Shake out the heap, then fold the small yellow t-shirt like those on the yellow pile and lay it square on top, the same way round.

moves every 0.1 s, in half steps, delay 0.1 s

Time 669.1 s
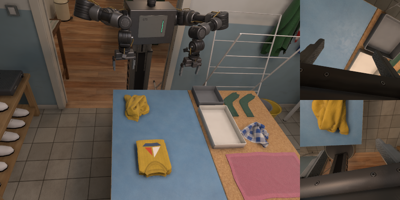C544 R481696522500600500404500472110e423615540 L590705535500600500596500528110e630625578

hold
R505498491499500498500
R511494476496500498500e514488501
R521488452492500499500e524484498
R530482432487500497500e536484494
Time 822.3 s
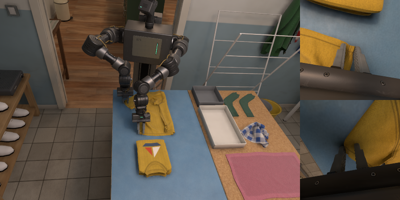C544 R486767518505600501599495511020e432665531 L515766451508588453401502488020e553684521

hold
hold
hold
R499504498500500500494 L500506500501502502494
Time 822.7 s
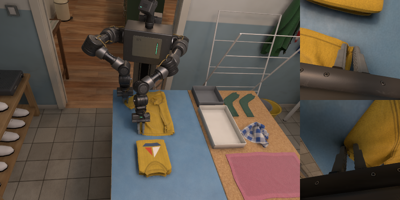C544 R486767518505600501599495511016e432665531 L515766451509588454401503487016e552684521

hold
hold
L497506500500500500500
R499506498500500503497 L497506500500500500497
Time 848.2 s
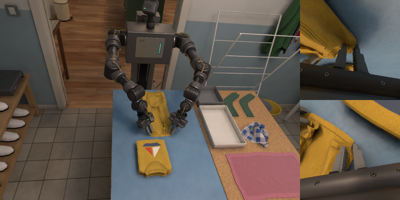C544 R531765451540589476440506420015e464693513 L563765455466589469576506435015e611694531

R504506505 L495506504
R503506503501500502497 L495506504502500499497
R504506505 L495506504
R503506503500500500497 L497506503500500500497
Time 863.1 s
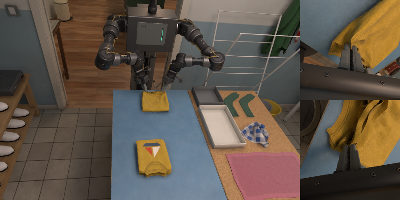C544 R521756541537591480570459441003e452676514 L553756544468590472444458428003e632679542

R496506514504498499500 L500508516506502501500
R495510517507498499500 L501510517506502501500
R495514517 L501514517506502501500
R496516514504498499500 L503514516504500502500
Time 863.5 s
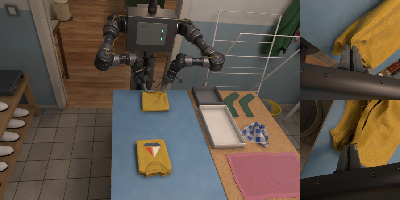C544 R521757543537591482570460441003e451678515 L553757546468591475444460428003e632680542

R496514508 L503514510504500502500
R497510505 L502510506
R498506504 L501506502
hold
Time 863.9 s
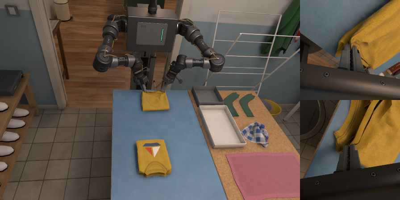C544 R520759545538591484570461441003e448681516 L554760549467592477444461427003e634683544

hold
hold
R500500500500500500515 L500500500500500500515
hold
hold
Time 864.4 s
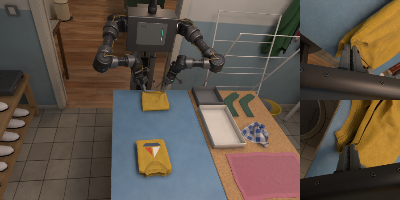C544 R520760545538591484570461441009e448682516 L554760549467591477444461427003e635684545

hold
hold
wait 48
R497488503503502500500 L500490503503498500500
R495476504506506501503 L502476506506496501503
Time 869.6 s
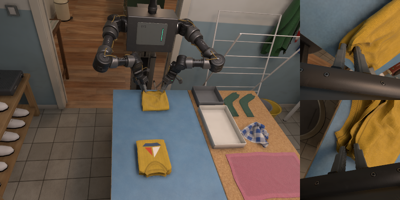C544 R520760545538591484570461441018e448682516 L554760549467592477444461427018e635684545

R493462503508510501500 L505462506508492501500
R491456505511512501507 L508456506510488500507
R491458502513518503500 L508458504510482500500
R490464500511524504504 L508464504512476498504
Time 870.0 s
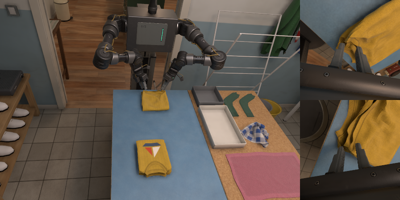C544 R518753546536592488566465434025e449675514 L555753550468593480449465421025e634677542

R490472498511528504500 L508470501512472498500
R491474495511530504505 L510474500512470498505
R491478495512530506500e516450497 L510476500512468498500
R491478495511530507504e522450498 L509478498512468496504
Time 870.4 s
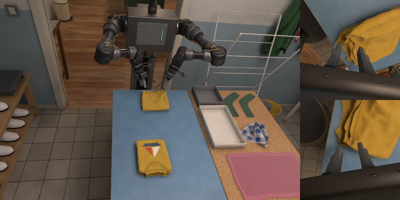C544 R516747545532594488553472420034e452665513 L556747550472594482465472411034e630667539

R491480495511532507500 L510480497512468496500e477452488
R492480494509532505505 L509480495510468497505e481454492
R491486492511532504500 L509486495512468498500e490462498
R492486491511530504504 L508488494512470498504e494470499
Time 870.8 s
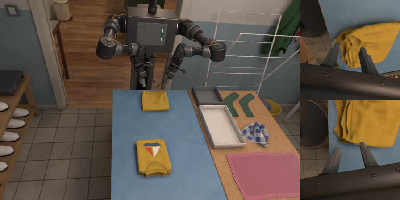C544 R515743544525596489536480409043e455657513 L558743549478596483484479403043e626658537

R493488488511532504500 L508488491512470498500
R493494488509530505503 L508492491510470497503
R496496488509526505500 L509496492510474497500
R497496490507518505500 L506498495506482498500
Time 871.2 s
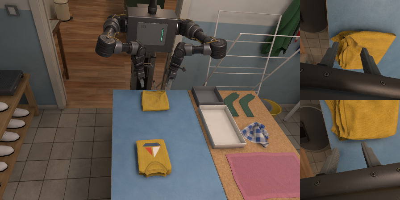C544 R513741542520598491515488402050e454652514 L560741548483598487506488401050e625652537

R498498494504510502500 L502500496504490499500
hold
L500500500
hold
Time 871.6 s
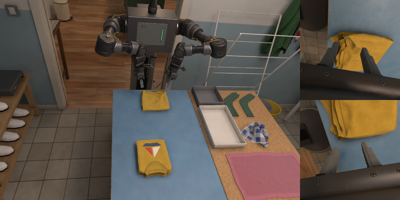C544 R513741541519598492511490401050e454652514 L561741547484598488510490401050e625652537

hold
R505506506498500501500 L495504504
R512512511500500503505 L489510506499500498505
R517520517498500504500 L485520510499498496500
R521526519498502507508 L482526512499498493508
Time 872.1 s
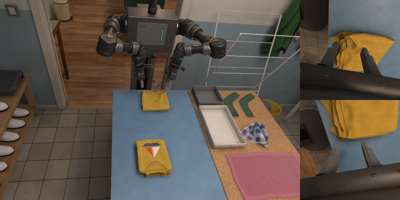C544 R514742542518598492511490401050e456653513 L560742548484598488510489401050e624652536

R520530522498502507500 L479530512499498493500
R521532519498502507504e566508505 L480530511499500493504
R515532516498500507500e556508506 L485532510499500493500e446512485
R513532513498500507504e549512506 L488532510499500493504e442500486
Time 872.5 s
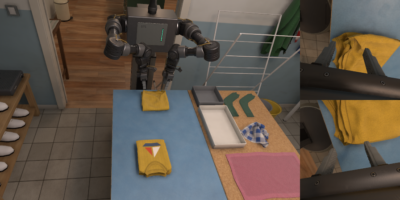C544 R518748546514599490510489401062e468656514 L556748550489599487511489401062e613656532

R508534509498500507500 L492534506499498493500e449504488
R505534506497500505500 L494532502e467516491
R503536503498500504500 L497536503499500496500
R501540502 L501540502
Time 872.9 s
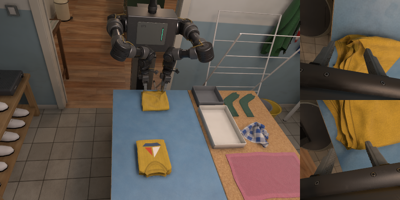C544 R520754547509599489511488401066e477659515 L554754551493599487511488401066e604657530

R500536500 L502538499
R498538501 L500538500
R500532500 L498532501
R500526500 L500524500
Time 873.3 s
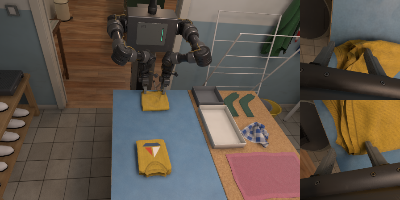C544 R520762548508599489511488401066e477666515 L554762551494599487511487401066e603665530

L500514500
hold
hold
hold
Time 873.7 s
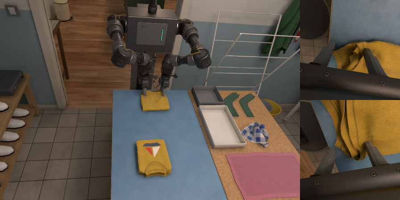C544 R520765548508599489511488401066e477669516 L554765551494599487511487401066e603669530

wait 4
R500502500
R500504500 L500502500
R500506500 L500504500
L500506500
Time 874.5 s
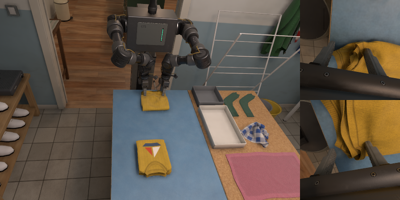C544 R520765548508599488511488401066e477670516 L554765551494599486510487401066e603669530

R500504500
R500504500 L500504500
R500506500
hold
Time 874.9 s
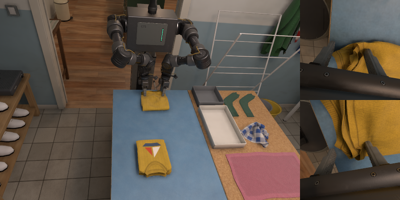C544 R520766548508599488511488401066e477670516 L554766551494599486510487401066e603669530

hold
R500504500500500500494 L500504497501500502494
R500504497
R501502494499500498488 L501502494500500500487
R501502492 L501502492
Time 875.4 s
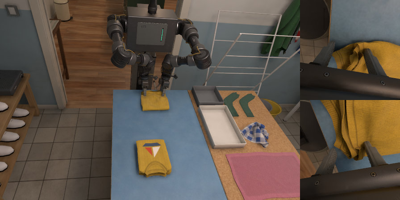C544 R520766547508599488511488401055e477670516 L554766551494599486510487401055e604670530

R501502492497500500492 L501502492499500498492
R501502492 L501502492497498500500
R502502493497500500494 L501502494497500500495
R501502492497500500500 L501502492497500500500
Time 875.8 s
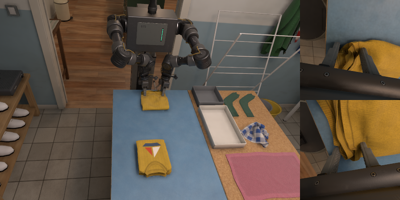C544 R520766546509599487511486402046e477670516 L554766549495599485511486402046e604669530

R501504492497500500493 L501502492497500500493
R501502492497500500500 L501502492496500501500
R501502492494500499495 L501504492496500501494
R502502490494500499500 L501502492494500499500
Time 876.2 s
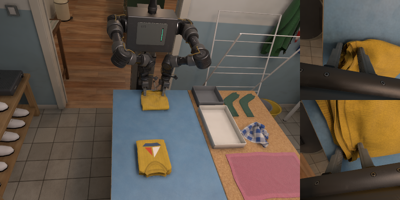C544 R520766545509598485511484402034e477670516 L554766548495598483511483402034e604669530

R502504490494500499493 L501502492494500499494
R501502492494500499500 L501502492493500498500
R501502492493500498493 L501502492494500499493
R502502490492500499500 L501502492493500498500
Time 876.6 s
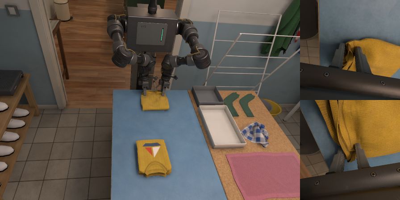C544 R520766543509598481511480403024e479670516 L555766547495598479511479403024e602669530

R501504492492500499492 L501502492492500499492
R501502492493500501500 L501502492492500499500
R500502490493500501493 L501502492493500501494
R501502489494500499493 L501502489494500499500
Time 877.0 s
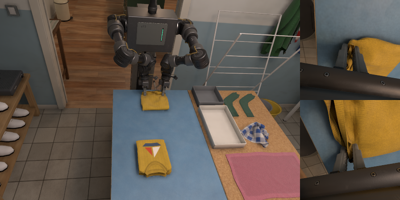C544 R520765542510596475511474404013e481670517 L555765545496596473510474404013e599669529

R501502489494500499495 L501502489494500499495
R501502492496500498495 L501502492496500498495
hold
hold
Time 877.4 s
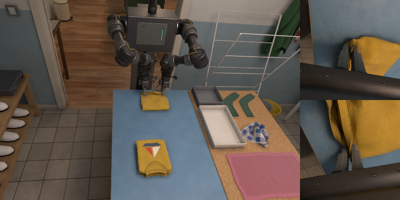C544 R521765540510595472510471405008e483669517 L555765544496595470510470405008e598669529

hold
hold
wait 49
R501494494498502501500e510484500 L502496496
R501484492e515466503 L502484493498498501500
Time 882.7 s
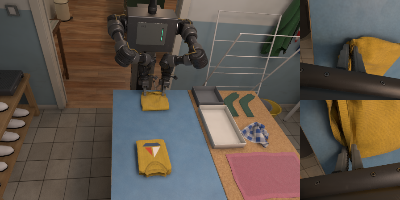C544 R521765540511595472510471405008e483669517 L555765544496595470510470405008e597669529

R503468487496500501500e522444505 L501468489497498500500e486456496
R501458486494500499500e517440505 L500458487494500499500e476432496
R502448483 L500450484e477424498
R499448483497500500500 L502448483
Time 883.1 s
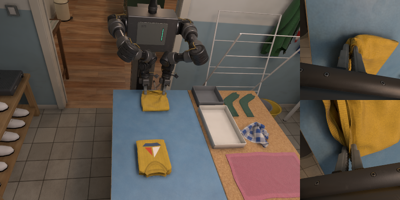C544 R521758538510595469510468406008e486660518 L555758542496595468510468406008e595662529

R502452480 L503452482
R504448476498500501500e495436507 L504448473497500500500
R505452475498500501500e495428509 L505454475
R503452475497500500500e489434509 L503454475
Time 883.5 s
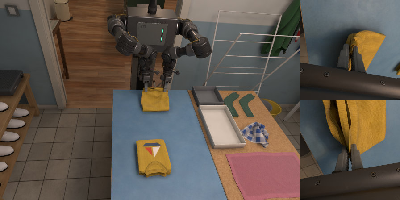C544 R521749534510594468510467406008e483650518 L556749538496594466510467406007e597650529

R501454473500500500500e474450503 L501454473
R502458470e466462499 L502456470503500500500
R503460466506500501500e458466498 L502460467506500501500
R503464466508500501500 L503462466508500501500
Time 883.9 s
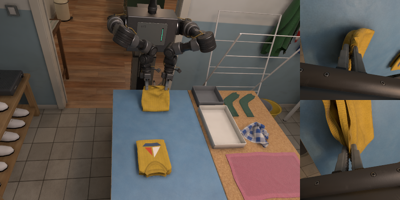C544 R522740529510594468510467406008e480639519 L556740532496594467510468406007e602641532

R505462465510500500500 L505462465508500501500
R502464465508500501500 L505464465510500502500
R504464463508500501500 L504464463510500502500
R504466463508500501500 L504466461510498502500
